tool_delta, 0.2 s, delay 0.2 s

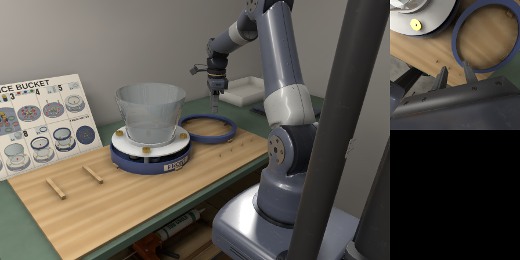R 90 410 1087, 0 100 -1, -10 1 99, 38. Base. Camera 583, 2 42 91, 100 -4 0

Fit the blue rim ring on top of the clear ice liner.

R499500561500500500500 B500500500
